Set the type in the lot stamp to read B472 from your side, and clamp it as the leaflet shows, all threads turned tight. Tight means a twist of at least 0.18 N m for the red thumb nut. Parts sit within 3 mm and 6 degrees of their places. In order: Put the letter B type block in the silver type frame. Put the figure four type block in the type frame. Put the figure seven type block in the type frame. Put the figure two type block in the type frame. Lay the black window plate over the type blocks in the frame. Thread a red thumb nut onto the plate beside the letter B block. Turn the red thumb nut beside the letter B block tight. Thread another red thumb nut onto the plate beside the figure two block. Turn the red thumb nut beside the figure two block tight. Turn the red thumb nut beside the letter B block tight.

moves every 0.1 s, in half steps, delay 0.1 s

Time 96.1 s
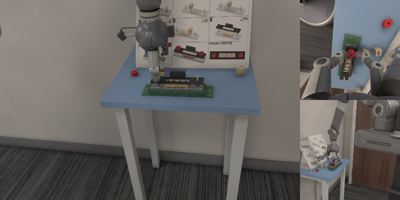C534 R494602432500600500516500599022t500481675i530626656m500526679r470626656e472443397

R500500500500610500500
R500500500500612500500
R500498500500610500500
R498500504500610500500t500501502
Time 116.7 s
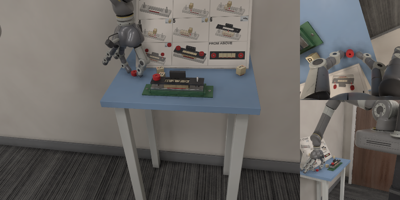C534 R472613461500600499424500564035t500470676i530625657m500528678r470625657e464458413

hold
R500504500502500501500
hold
hold
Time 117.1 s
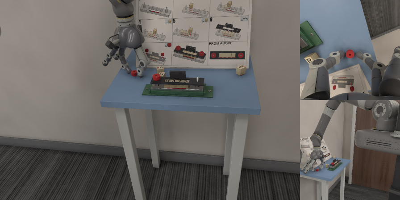C534 R473613461500600500423500564034t500470676i530625657m500528678r470625657e464458413

Rt500503500m500497500
Rt500504500m500496500
hold
Rt500504500m500496500
Rt500504500m500496500
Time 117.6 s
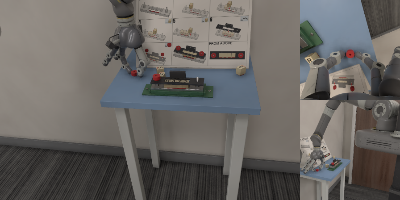C534 R473613461500600500423500564029t500472676i530625657m500525678r470625657e464458413

Rt500504500
Rt500504500m500496500
Rt500499500m500501500
Rt500504499i500498502m500494498r500498502
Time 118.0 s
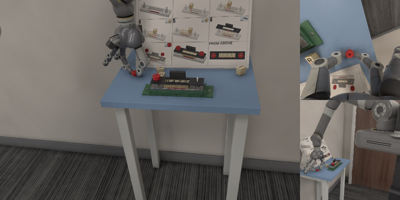C534 R473613461500600500423500564024t500474676i530625657m500522678r470625657e464458413

Rt500508498i500494505m500488496r500494505
R498500499t500512496i500493506m500483494r500493506
R498480499i500492506r500492506
R501454498t500511496i500492506r500492506
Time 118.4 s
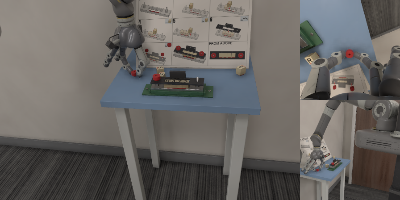C534 R473613461500600500423500564021t500476675i530619662m500520677r470619662e464458413

R513430491500504500500t500509498i500492506m500487496r500492506
R530422481500508500500t500508498i500492505m500489497r500492505
R556442465499512502500t500506498i500492505m500490497r500492505
R579468450499516502500t500507498i500492505m500488496r500492505
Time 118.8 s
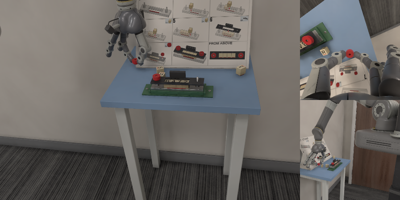C534 R476600459500600501425500566021t500476675i530611668m500520678r470611668e464447407

R592486441499518502500t500508497i500492505m500486495r500492505
R592494441500520500500t500505498i500492505m500491497r500492504
R590496440498522499500t500504499i500495503m500493498r500495502
R590496442498520499500i500498501
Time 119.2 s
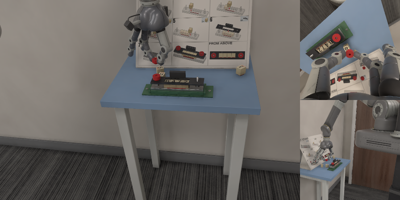C534 R497595446500600500436500577021t500476675i530600674m500520678r470600674e474444396

R591496443500516500500i500500499r500498501
R590496442500514500500i500501499
R585496447500510500500i500499500r500499500
R575496453
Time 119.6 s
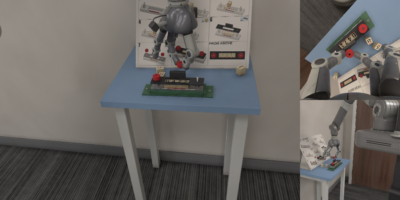C534 R514594434500600500445500584022t500475676i530599674m500520678r470598675e482445385

R556498463
R537500476
R517500488i500499500
hold
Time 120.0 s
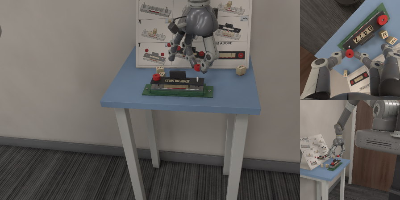C534 R527594426499600500447500585022t500475676i530598675m500520678r470597675e487448378

hold
R494508499503500499500
R491518496504502500500
R494524495
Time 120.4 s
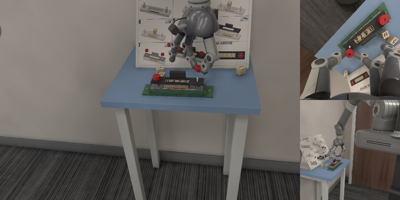C534 R527594426500600501447499585022t500475676i530597675m500520678r470597675e488448378

R496522498
R497516501
R500510500
R501508498
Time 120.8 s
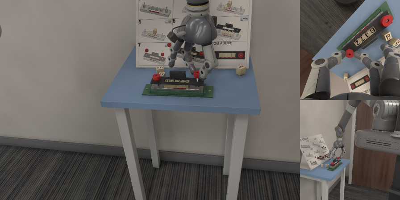C534 R526599425500600502447498585022t500475676i530597675m500520678r470597675e489451378

R500510500
R500510500
R500510500
R500506500501506498500
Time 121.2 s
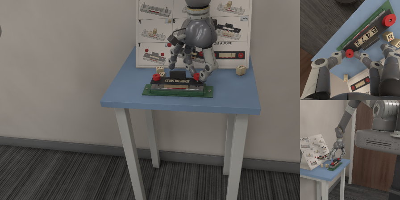C534 R526601425500600502447498585022t500475676i530597675m500520678r470597675e489452378

R500504500501518498500
R500504500500556500500t500505498m500491497r500499501
R500502500502594501500t500507498i500499501m500489496
R500502500500612500500t500508498i500498501m500487496r500498501
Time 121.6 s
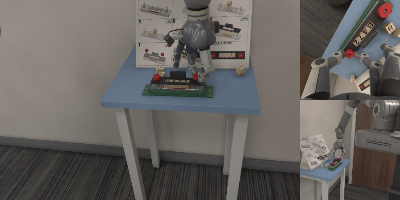C534 R526602425501600502475498597021t500476675i530597675m500520678r470597675e488452381

R500502500500616500500t500509497m500486495
R500502500500614500500t500510497m500484494
R498502499500614500500
R498502499500614500500
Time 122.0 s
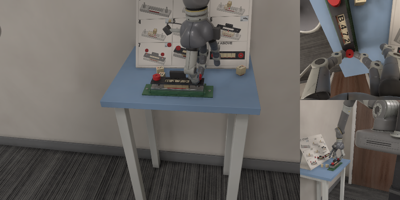C534 R526602425502600501558498581020t500476675i530595676m500520677r470595676e482451389

R498502499500614500500i500499501r500499501
R498502499500614500500
R498502499500606500500e475508532
R500502500500566500500
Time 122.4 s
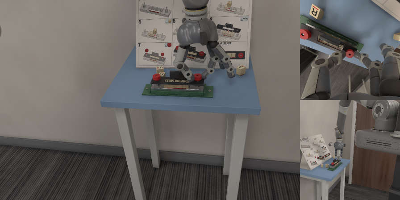C534 R526602424502600499600498509020t500476675i530595676m500520677r470595676e475451399

hold
hold
hold
Rt500505498m500492497
R500500500500492500500t500499500m500499500
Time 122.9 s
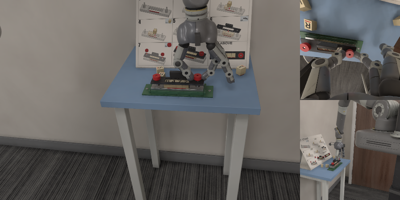C534 R526602424502600499599498490020t500476675i530594677m500520677r470594677e474452401

R499496502501452503500t500498500m500501500
R499490502502410505500t500497500m500503500
R499484502503390504500t500497500
R500482500502386501500t500499500
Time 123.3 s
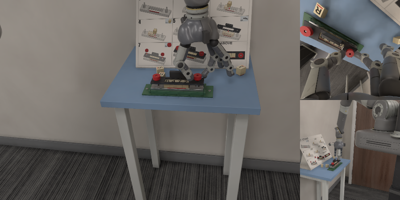C534 R526601425500600500597500525025t500474675i530594677m500522678r470594677e477451396

R500484500500388500500m500501500
R500486500500388500500t500499500i500513493m500502500r500513493
R500492500499388502500i500519490m500502500r500519490
R498496499498390499500i500523486m500502500r500523485
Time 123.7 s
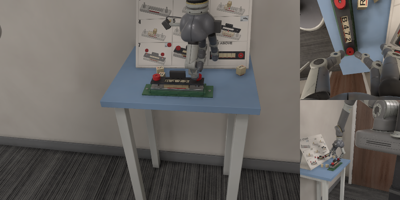C534 R526597425500600501543499590028t500473676i530596676m500524678r470596676e482448387

R500500500500390500500
R500500500500388500500i500511491r500510491
R501500498500388500500i500505496
R500500500500390500500i500505496r500509492
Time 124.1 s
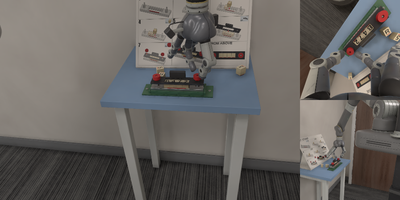C534 R526597425500600500459500591030t500472676i530619662m500525678r470615665e487449379

R500500500500392500500i500504497
R500502500500392500500r500507494
R501504498500394500500
R500506500500398500500r500503497
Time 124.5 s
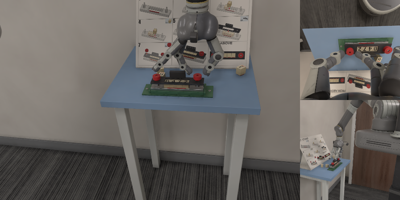C534 R526597425500600500404500529030t500472676i530623658m500526678r470619662e491452372

R500506500500430500500r500505496
hold
R500500500500496500500r500503497
Rr500504496
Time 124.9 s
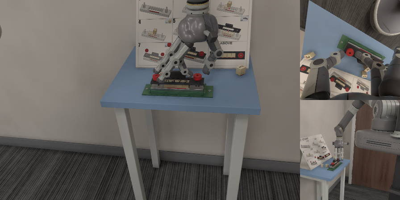C534 R526598424500600500402500478030t500472676i530624657m500526678r470622660e494454369

hold
Rt500505500i500502498m500497501r500503498
Rt500505501
Rt500505501m500497501r500503498
Rt500506500m500497500r500503497
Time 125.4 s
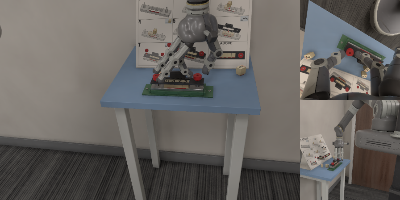C534 R526598424500600500402500478026t500475676i530626656m500524678r470622659e494454369

Rt500505500m500496500r500503497
Rm500496500r500502498
Rm500496500r500503498
Rm500495500
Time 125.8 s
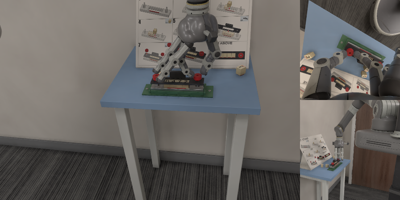C534 R526598424500600500402500478018t500480676i530626655m500521679r470623659e494454369

Rr500502498
Rr500502498
Rm500497499
Rm500496498
Rm500495498
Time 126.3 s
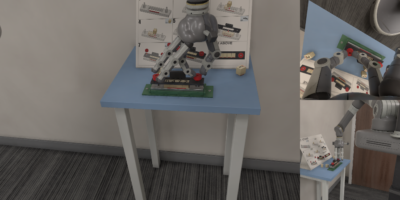C534 R526598424500600500402500478011t500481676i530626655m500515678r470626656e494454369

Rm500496498
R501506503m500497499
R501512503500504500500
R501514503500538500500
R501512503500580500500t500501499
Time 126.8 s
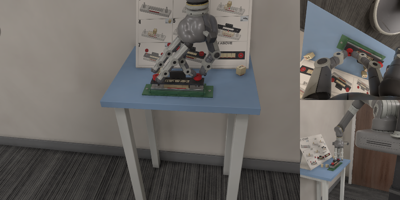C534 R526598425500600500402500479010t500481676i530626655m500514677r470626655e494455369

R504512502501602498500m500498500
R502512501501610498500t500502499
R502512501498612499500
R503512499498612499500
